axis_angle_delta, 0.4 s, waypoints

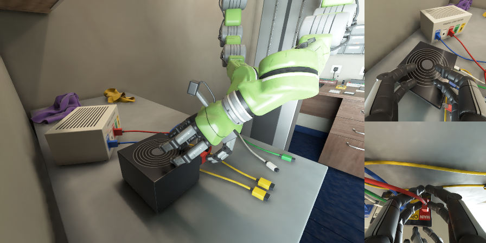R 595 85 38, 64 -3 -77, -3 100 -6, 0, tips 18 -8 146, 18 8 147, -18 10 143, -18 -12 144. L 706 69 117, 38 -67 -63, -87 -49 0, 36, tips 19 26 146, 18 -26 147, -18 -26 147, -18 26 147. Base. Camera 913 319 325, -62 -66 -41, -72 69 -2

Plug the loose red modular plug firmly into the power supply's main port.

right position: 0.9 0.1 -0.3; rotation: -0.80 -0.60 0.05 1.2; gripper: 0.0; thumb: 0.0 0.0 0.0; middle: 0.0 -1.6 -0.8; ring: 0.0 1.7 -0.8
left position: -0.2 -0.1 -1.6; rotation: 0.77 0.61 -0.17 0.5; gripper: 3.6; thumb: 0.0 0.1 0.0; index: 0.0 -0.1 0.0; middle: 0.0 -0.8 0.2; ring: 0.0 -0.2 0.1
base: 0.0 0.0 0.0
